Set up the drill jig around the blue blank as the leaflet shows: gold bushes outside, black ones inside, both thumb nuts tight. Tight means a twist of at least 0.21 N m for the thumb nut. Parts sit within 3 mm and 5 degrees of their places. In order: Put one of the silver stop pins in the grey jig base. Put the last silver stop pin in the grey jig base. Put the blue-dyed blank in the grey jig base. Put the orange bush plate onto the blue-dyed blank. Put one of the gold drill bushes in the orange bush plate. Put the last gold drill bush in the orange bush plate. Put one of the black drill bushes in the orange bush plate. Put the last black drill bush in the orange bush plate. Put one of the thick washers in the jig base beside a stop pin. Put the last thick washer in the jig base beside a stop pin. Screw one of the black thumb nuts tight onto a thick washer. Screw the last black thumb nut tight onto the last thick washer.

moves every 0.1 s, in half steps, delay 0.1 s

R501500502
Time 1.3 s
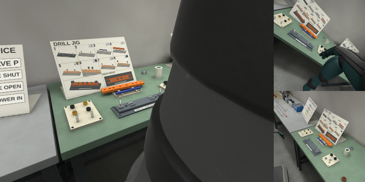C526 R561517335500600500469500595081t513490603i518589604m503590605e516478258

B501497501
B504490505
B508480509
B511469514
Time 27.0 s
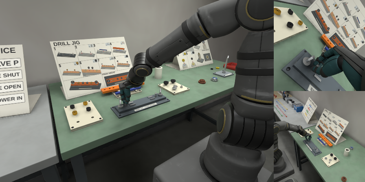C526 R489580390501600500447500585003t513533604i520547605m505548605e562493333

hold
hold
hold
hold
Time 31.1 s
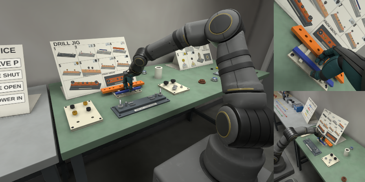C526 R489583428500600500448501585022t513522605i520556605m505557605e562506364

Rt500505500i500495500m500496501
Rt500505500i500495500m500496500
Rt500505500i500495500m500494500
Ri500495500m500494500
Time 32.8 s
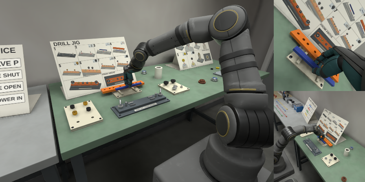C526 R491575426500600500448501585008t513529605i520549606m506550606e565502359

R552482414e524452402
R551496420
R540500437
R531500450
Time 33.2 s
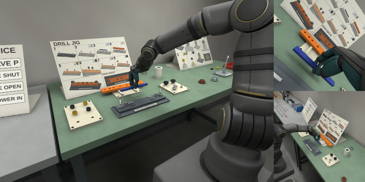C526 R499573412500600500448500585008t513529605i520549606m506550606e568495343

R529500456
R531508454
R531512454
R523508460
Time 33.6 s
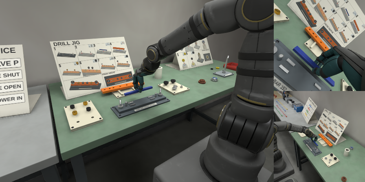C526 R504574403501600500448501585008t513529605i520549606m506550606e559493325

R518506473
R511508487
R506506496
hold
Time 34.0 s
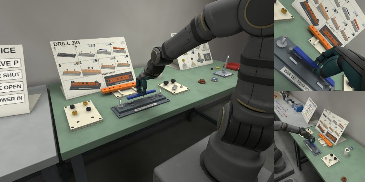C526 R506575401500600500448501585008t513529605i520549606m506550606e558493320

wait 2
R500500502500502502500
R500504500502502502500
R500508500502504502500
R500512500
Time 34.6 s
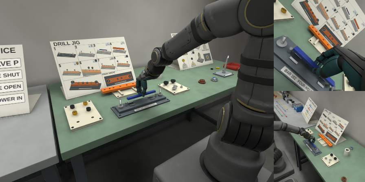C526 R506576401500600500448500586008t513529605i520549606m506550606e557493320

R502512502
R502512502
R502510502
R500510500
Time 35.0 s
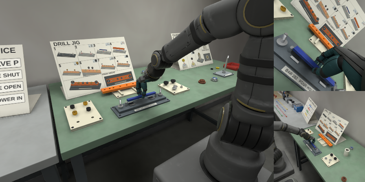C526 R506578401500600501449499586008t513529605i520549606m506550606e557493321

R500512500
R500512502
R500512502
R500510502
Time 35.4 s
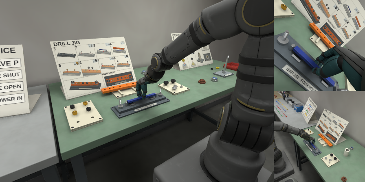C526 R506580401500600500449499586008t513529605i520549606m506550606e557493323

R500510500
R500512500
R500510500
hold
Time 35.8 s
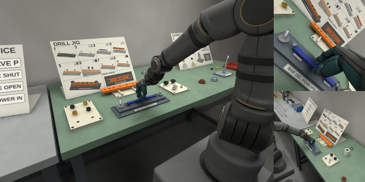C526 R506582401500600501449499586008t513530605i520549606m506550606e557493324

hold
hold
hold
hold
R502498502500500504500
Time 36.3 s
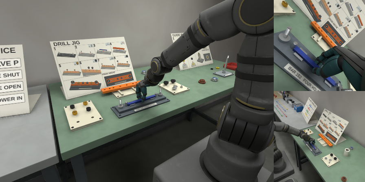C526 R506583401500600501449499586008t513530605i520549606m506550606e557493324

R502494502498500506500
R502496502t502516494m499491495
R500502502
hold
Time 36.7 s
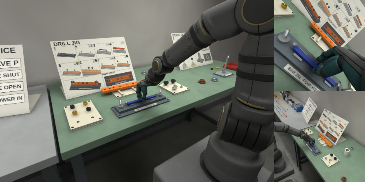C526 R506582401497600500449498586008t513529605i520549606m505550605e559493325

hold
hold
hold
Rt501510497i499494498m500495498
Rt500502500i500499500m500499500
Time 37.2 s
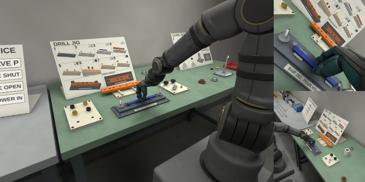C526 R506583401497600500449499586008t513529605i520549606m505550605e559493325

R500498500t500499500i500501500m500501500
R502496500t500499500i500502500m500501500
R502484500t500498499m500502499
R502470502t500498500i500502500m500502500
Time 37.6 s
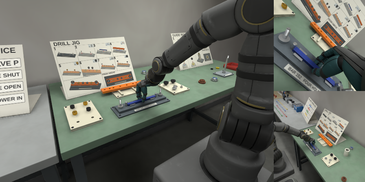C526 R506582401497600500449499586012t512527605i520552606m506552605e559493324

R500448504t500493500i500507500m500507500
R497432508t500488500i500512499m500512500
R482436527t500484500i500515500m500516500e490502495
R467450550498500498500t500483500i500517500m500517500e503498548
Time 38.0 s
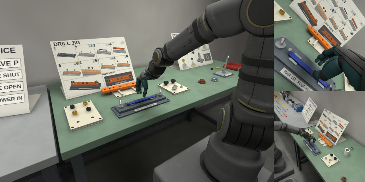C526 R505572402497600500449498586034t512516605i520563606m506564605e558493319

R462466561t500485500i500515500m500514500e541498599
R464476563500502500500e568504624
R466486558
R468496554
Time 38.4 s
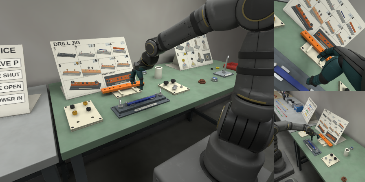C526 R499567412498600499450500586063t512502605i520577606m506577605e566493337

R467504552
R460502565502500498500
R446500588
R435506605500502498500
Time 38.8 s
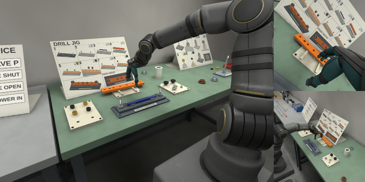C526 R491567425499600499450500586064t512501605i520578606m506578605e566499353

R433514609500502498500
R446532590502502498500
R462548561
R480554533
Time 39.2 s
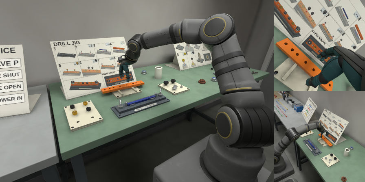C526 R483572438500600499451501587064t512501605i520578606m506578605e558511369

R491546515502500500500
R498530504
hold
R500504500
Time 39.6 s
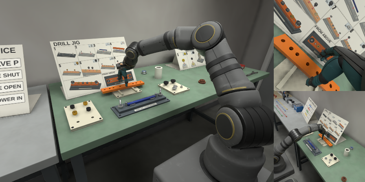C526 R481579440500600499451501587064t512501605i520578606m506578605e556513371

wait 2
Rt500499500
R500510502t500504500i500496500m500495500
R500520502500500502500
R500526502i500496500m500495500
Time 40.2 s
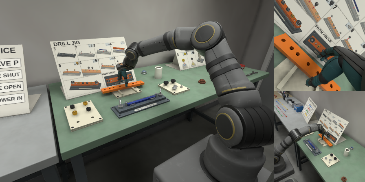C526 R481579440500600500451500587060t512503605i520576606m506575605e556513371

R500522502t500504500i500496500m500495500
R500514502t500504500i500496500m500495500
Ri500496500m500495500
Rt500504500i500496500m500495500
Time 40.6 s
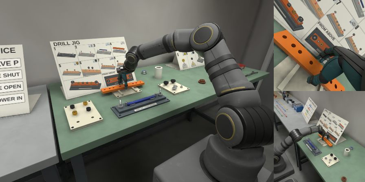C526 R481583440499600500451500587050t512507605i520571606m506569605e555514372

Rt500504500i500495500m500495500
Rt500504500i500495500m500495500
Rt500504500i500495500m500495500
Rt500504500i500494500m500495500
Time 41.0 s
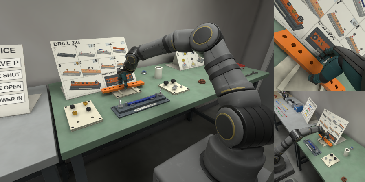C526 R481583440499600500451500587039t512512605i520564606m505563606e555514372

Rt500499500i500494500m500499500
Ri500494500
Rt501510499i499496499m500494498
Rt502523496i499492498m499489497
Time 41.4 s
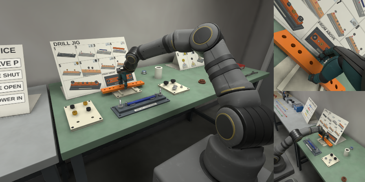C526 R481583440499600500451500587038t512510605i520560606m506562606e555514372

Rt503531492i498489496m499487495
Rt503529492i499488497
Rt502529492i499486497m500485495
R502490500
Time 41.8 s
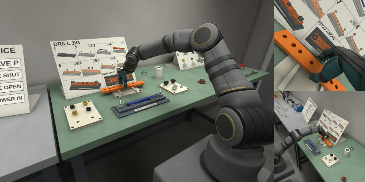C526 R481583440499600500451500587034t513514605i520561605m505560605e555514372

R500478500i498486496
R500462500
R502448500500498500500
R506432494e515486489
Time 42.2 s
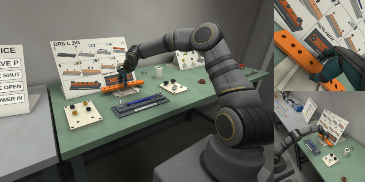C526 R481580440499600500451500587034t512513605i520560605m506560605e556513371

R511426483e523476482
R525436460500498500500
R542458435
R555480416500498500500
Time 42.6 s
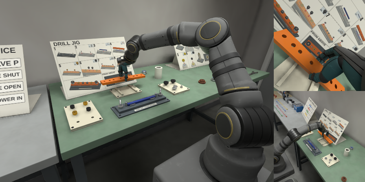C526 R484569437499600500450500586034t512513605i520560605m506560605e561507366

R560492408500498500500
R560498406
R558498408498498500500
R551500420498498498500
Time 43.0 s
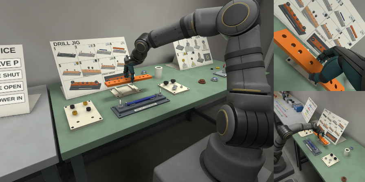C526 R493567421499600501449499586034t512513605i520560605m506560605e567496348

R542500435498498498500
R536504445
R535506450498498498500
R535506450
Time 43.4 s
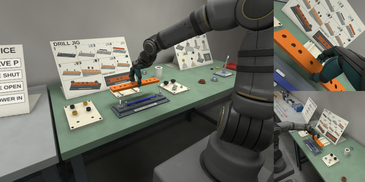C526 R501567410499600500448500585034t512513605i520560605m506560605e561492329

R531504454
R524506464
R516510477
R509508491
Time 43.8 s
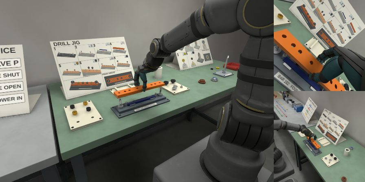C526 R505569402500600500447500585034t512513605i520560605m506560605e557493317

hold
hold
hold
R500500500500502500500
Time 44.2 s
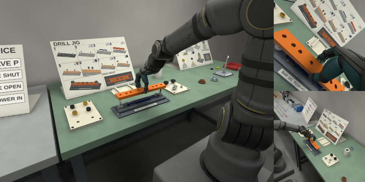C526 R506570401500600500447500585034t512513605i520560605m506560605e557493317

R500504502502502498500
R500508502502504498500
R500508502
R500508502
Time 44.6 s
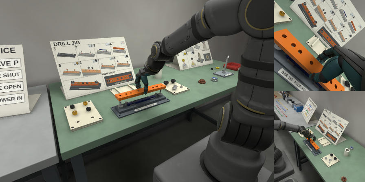C526 R506571401501600500449500586034t512513605i520560605m506560605e556493317

R500508500
R500510502
R500510502
R500508502
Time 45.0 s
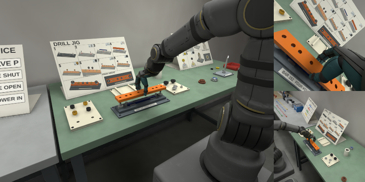C526 R506573401501600500449500586034t512513605i520560605m506560605e556493318

hold
hold
hold
hold
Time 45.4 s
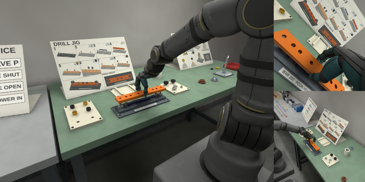C526 R506574401501600500449500586034t512513605i520560605m506560605e556493319

R500500500500500498500
R500502500
R500506500
R500508502
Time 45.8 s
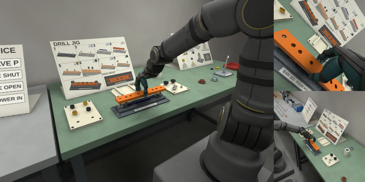C526 R506575401502600501449500586034t512513605i520560605m506560605e556493319

R500510502
R500510502
R500512502
R500512500
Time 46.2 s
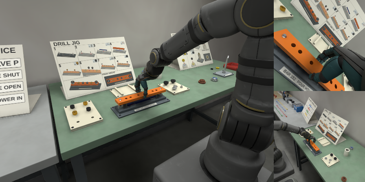C526 R506577401502600501449500586034t512513605i520560605m506560605e556493320

R500512502
R500510500
R500510502
R500510500
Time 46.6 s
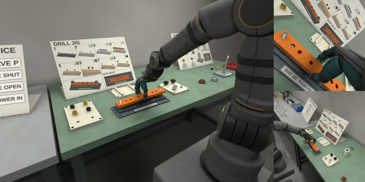C526 R506579401502600501449500586034t512513605i520560605m506560605e556493322

R500510502
hold
Ri499487497
hold
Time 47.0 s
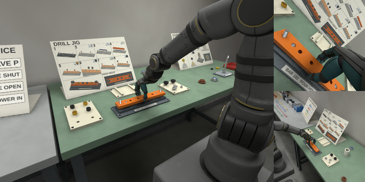C526 R506580401502600501449500586034t512513605i520560605m506560605e556493323

hold
Rt502518496i499492498m499491497
R500496502t500503500i500499500m500498500
Rt500499500i500501500m500501500
R500494500t500499500i500502500m500501500
R500482500t500499500i500502500m500502500
R500470500500498500500t500498500i500503500m500503500
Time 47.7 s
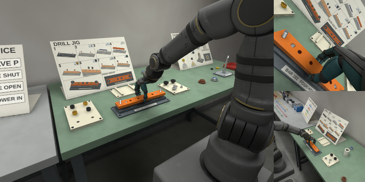C526 R506580401502600500449500586039t512511605i520562605m506562606e556493322

R494450500t500495500i500507500m500508500
R484438495500496500500t500494500i500509500m500510500
R451444483500494500500t500496500
R416462470500492500500t500499500
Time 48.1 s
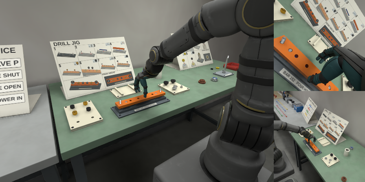C526 R504571401502600501448500585052t512506605i520570606m506571606e556493317

R387482459498492500500e462510499
R375492454498492500500
R369498453498492502500
R366500451500490502500
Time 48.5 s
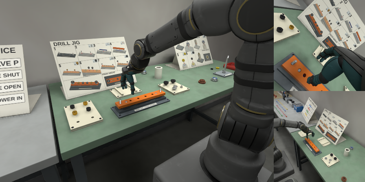C526 R483568393502600500443501582054t512506605i520572606m506573606e547496316

R366500451500490502500
R368500451498490502500
R368500451498490502500
R369502453498490502500
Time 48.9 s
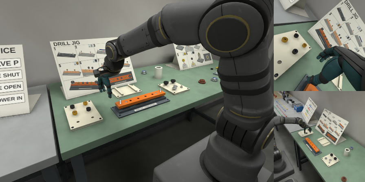C526 R463568385502600500439501580054t512506605i520572606m506573606e534502314

R375510454500490502500
R387520457498490502500
R418538469500492502500
R449552481500494502500
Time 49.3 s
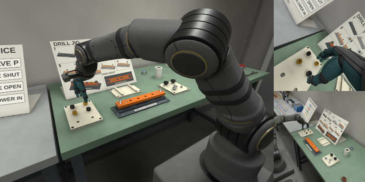C526 R442570377502600499435502576054t512506605i520572606m506573606e522512314

R478552493500496502500
R492540499
R500522502
hold
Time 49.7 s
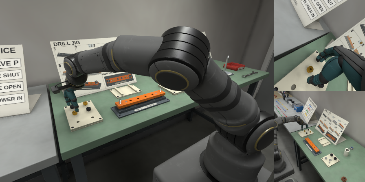C526 R437579376501600499433502575054t512506605i520572606m506573606e519515314

hold
hold
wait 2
R502512500500500502500t501501500i500498500m500497500
R502524500500500504500t501507500i500492500m500491500
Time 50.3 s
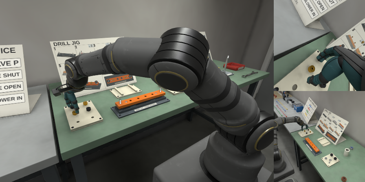C526 R437579376501600499433501575054t512506605i520572606m506573606e519515314

R502530500t500510500i500488500m500488500
R502524500t500510500i500488500m500487500
R502514502t500510499i499487499m500487499
Rt500510499i499494499m500493499
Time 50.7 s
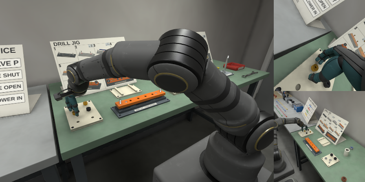C526 R437584375500600499433500575031t513515605i520559606m506559606e518516313

Rt500510500i500495500m499495499
Rt500502500i500499500
R500500500m500498500
Rt500503500i500498500
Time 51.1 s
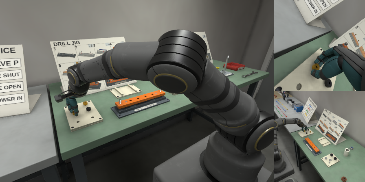C526 R437584375500600500433500575017t513524605i520553605m505553605e518516313

Rt500505499m500499499
Rt501509498i500497499m500497498
Rt500506498m500497499
Ri499497499
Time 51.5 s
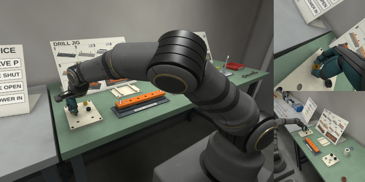C526 R437584375500600500433500575013t513526604i520552605m505552604e518516313

R502498502t500505499m500497499
Rm500496499
hold
hold
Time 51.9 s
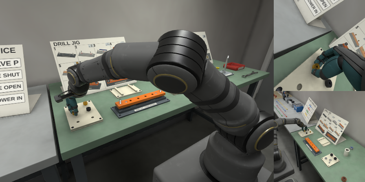C526 R437584375500600500433500575013t513526604i520552605m506552605e518516313

R502498502t501506498i500497499
hold
hold
R502488500
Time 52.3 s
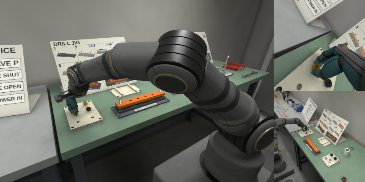C526 R437584375500600500433500575013t513527604i520552605m506552605e518516313

R502476500
R502460500
R504448502
R510432505500502500500
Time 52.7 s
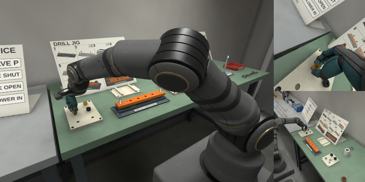C526 R438579375499600500433500575013t513526604i520552605m506552605e520514313

R523422510500504500500
R554432522500506500500
R587452536500506500500e558448504
R611476547500508500500e571442509
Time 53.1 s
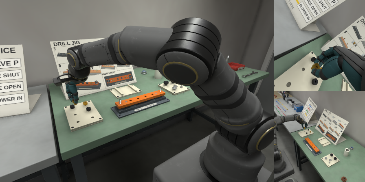C526 R445568378499600500435500576013t513526604i520552605m506552605e526508313

R624490552500508500500
R630498551500508498500
R632500553500508498500
R632500553500508498500
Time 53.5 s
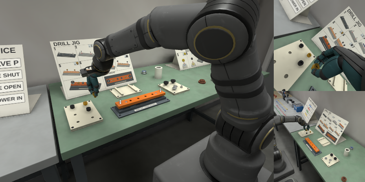C526 R464566386499600500438499579013t513526604i520552605m506552605e540499315

R632502553500508498500
R630502553498508498500
R630504553498508498500t499506498
R630504553498508498500
